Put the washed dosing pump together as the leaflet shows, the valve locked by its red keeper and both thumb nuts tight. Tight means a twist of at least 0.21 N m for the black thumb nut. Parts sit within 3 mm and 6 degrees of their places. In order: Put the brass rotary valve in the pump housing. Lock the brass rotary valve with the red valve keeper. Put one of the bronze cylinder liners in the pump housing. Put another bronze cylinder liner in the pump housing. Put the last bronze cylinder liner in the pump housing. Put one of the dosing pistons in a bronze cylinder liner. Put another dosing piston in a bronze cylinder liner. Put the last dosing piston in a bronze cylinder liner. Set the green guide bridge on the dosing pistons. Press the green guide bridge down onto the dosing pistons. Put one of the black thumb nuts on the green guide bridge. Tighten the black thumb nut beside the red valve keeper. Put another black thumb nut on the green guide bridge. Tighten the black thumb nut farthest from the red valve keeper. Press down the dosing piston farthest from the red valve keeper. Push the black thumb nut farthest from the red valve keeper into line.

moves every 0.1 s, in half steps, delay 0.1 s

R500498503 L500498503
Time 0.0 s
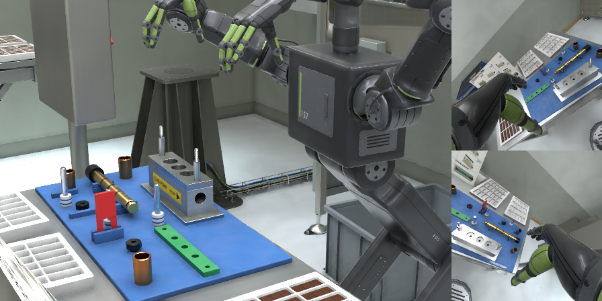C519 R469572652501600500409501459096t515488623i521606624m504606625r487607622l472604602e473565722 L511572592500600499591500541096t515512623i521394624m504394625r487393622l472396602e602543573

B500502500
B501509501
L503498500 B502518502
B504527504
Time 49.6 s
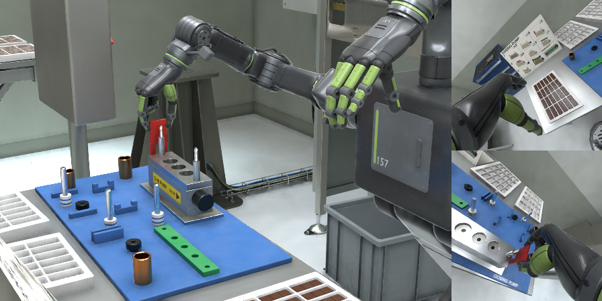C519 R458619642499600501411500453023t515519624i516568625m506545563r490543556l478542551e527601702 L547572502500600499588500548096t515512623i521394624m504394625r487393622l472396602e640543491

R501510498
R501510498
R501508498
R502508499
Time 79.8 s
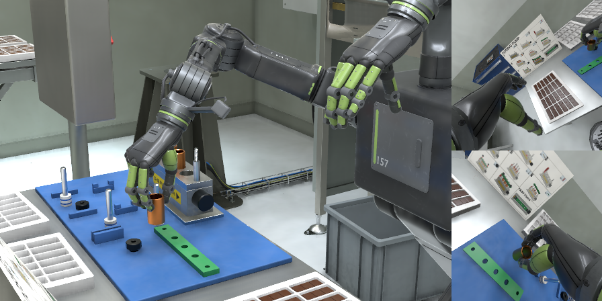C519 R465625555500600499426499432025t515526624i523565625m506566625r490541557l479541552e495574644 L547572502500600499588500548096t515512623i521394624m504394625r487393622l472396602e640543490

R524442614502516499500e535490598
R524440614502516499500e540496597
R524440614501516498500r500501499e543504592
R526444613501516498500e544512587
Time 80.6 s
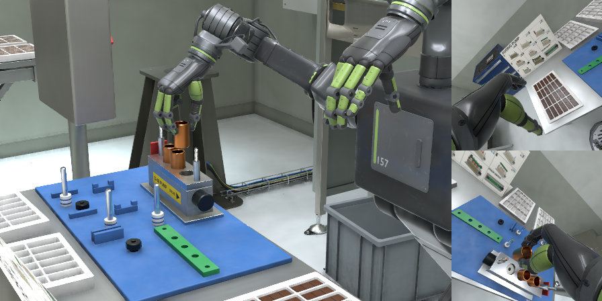C519 R475607602500600498413499451025t515526624i523565625m506566625r490542556l478541551e512578684 L547572502500600499588500548096t515512623i521394624m504394625r487393622l472396602e640543490

R507580533502504499500
R504550513
R501520502
R501504498500502500500
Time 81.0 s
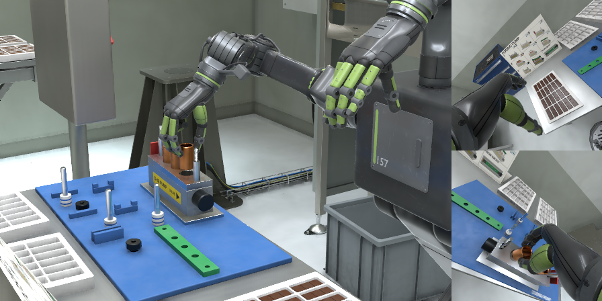C519 R476622609500600499412500453025t515526624i523565625m506566625r490542556l478541551e516589693 L547572502500600499588500548096t515512623i521394624m504394625r487393622l472396602e640543490

hold
hold
Rt500514497r500501500
hold
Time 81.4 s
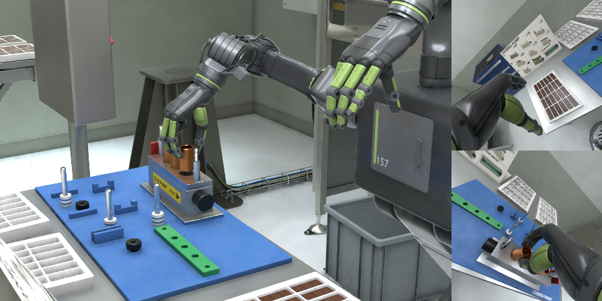C519 R476623609500600499411500454025t515526624i523565625m506566625r490542556l478541551e516589693 L547572502500600499588500548096t515512623i521394624m504394625r487393622l472396602e640543490

hold
R502496499
R501496498
hold
hold
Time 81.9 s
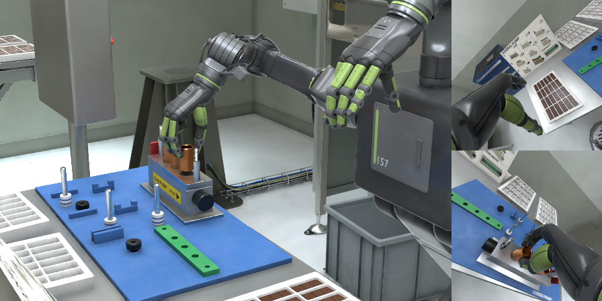C519 R476622609500600499411500454025t514526625i523565625m506566625r490543556l478541551e516589693 L547572502500600499588500548096t515512623i521394624m504394625r487393622l472396602e640543491

hold
R503500497
R503504495501500498500
R503506495
R501506498502500499500
R502506499
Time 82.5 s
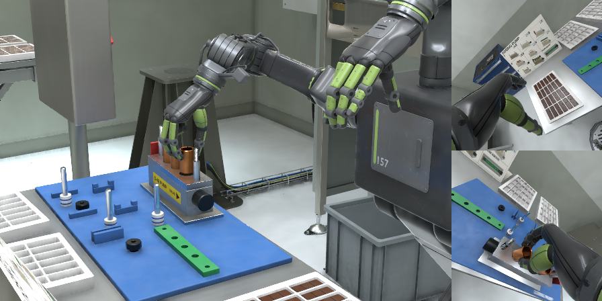C519 R477624608501600500411501454025t514526625i523565625m506566625r490543556l478541551e516589692 L547572502500600499588500548096t515512623i521394624m504394625r487393622l472396602e640543491

R502508499
R502508499
R502510499
R502498499
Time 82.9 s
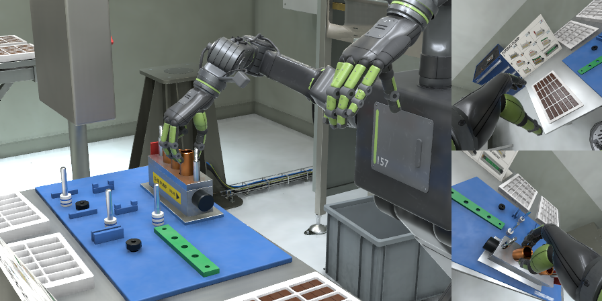C519 R477625608501600500411501454025t514526625i523565625m506567625r490543556l478541551e516589692 L547572502500600499588500548096t515512623i521394624m504394625r487393622l472396602e640543491

hold
hold
hold
hold
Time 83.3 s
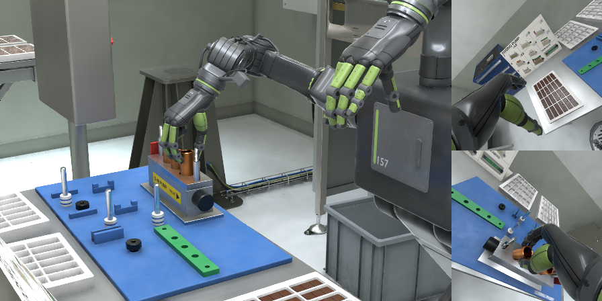C519 R477625608501600500411501454025t514526625i523565625m506567625r490543556l478541551e516589692 L547572502500600499588500548096t515512623i521394624m504394625r487393622l472396602e640543491

hold
R501496498
R501488498
R502482499
R502486499t502514496
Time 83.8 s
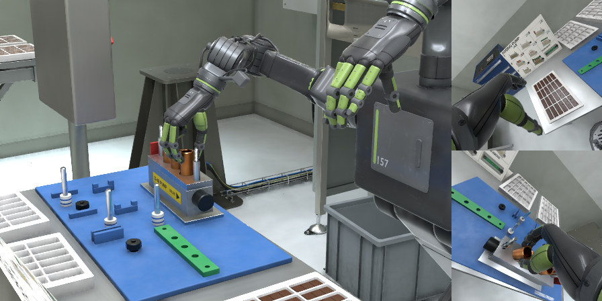C519 R477624608501600500411501454025t514526625i523565625m506567625r490543556l478541551e515589692 L547572502500600499588500548096t515512623i521394624m504394625r487393622l472396602e640543490

hold
hold
hold
hold
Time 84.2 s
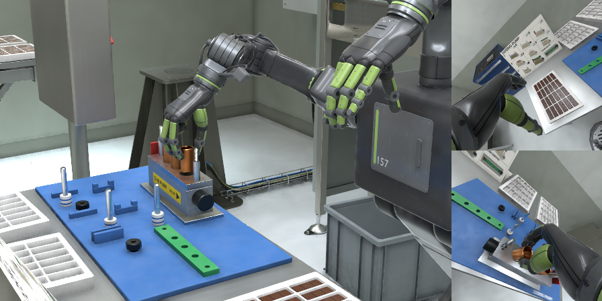C519 R477623608501600500411501454025t514526624i523565625m506567625r490543556l478541551e515588692 L547572502500600499588500548096t515512623i521394624m504394625r487393622l472396602e640543490

hold
R500498500
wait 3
R501500498505500503500
R501504498510500507500
R503508497510500507500
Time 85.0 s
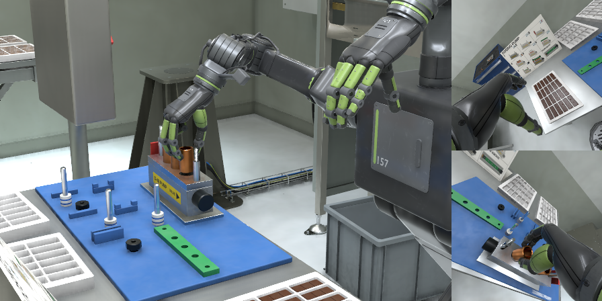C519 R476623608500600503411501454025t514526624i523565625m506567625r490543556l478541551e515588691 L547572502500600499588500548096t515512623i521394624m504394625r487393622l472396602e640543491

R502508499
R502508499
R502510499
R502512499
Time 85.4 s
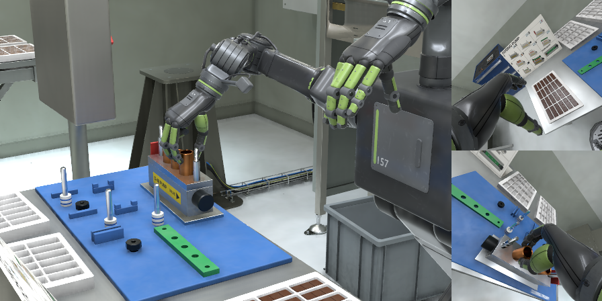C519 R477626608497600506411501454025t514526624i523565625m506567625r490543556l478541551e514588690 L547572502500600499588500548096t515512623i521394624m504394625r487393622l472396602e640543491

R500508500
R500508500
R502508499
R502506499
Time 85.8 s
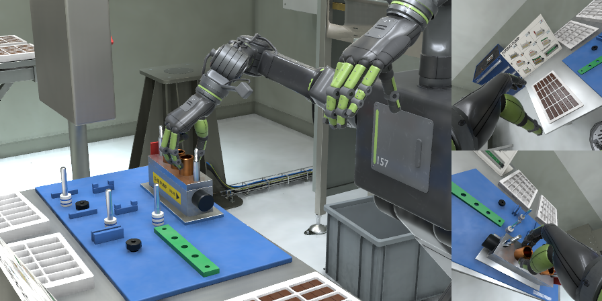C519 R476628608497600506411501454025t514526624i523565625m506567625r490543556l478541551e514589691 L547572502500600499588500548096t515512623i521394624m504394625r487393622l472396602e640543491

hold
hold
R500498500
hold
hold
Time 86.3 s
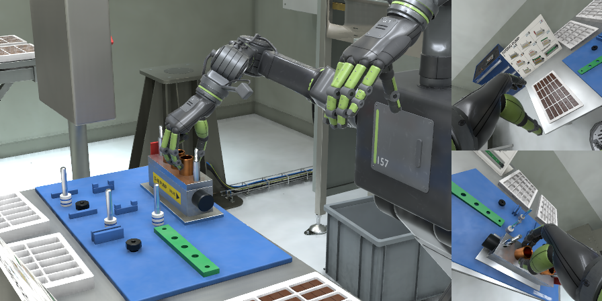C519 R476628608497600506411501454025t514526624i523565625m506567625r490543556l478541551e514589691 L547572502500600499588500548096t515512623i521394624m504394625r487393622l472396602e640543490

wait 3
R501500498t501508498i500497499m500496499
Rt500501500i500499500m500499500
Rt500498500i500502500m500502500
Rt500496500i500504500m500504500
Rt500495500i500507500m500506500r500499502l500499501
Rt501496500r500498503l500499503
Rt501498500m501503500r500497505l500499503
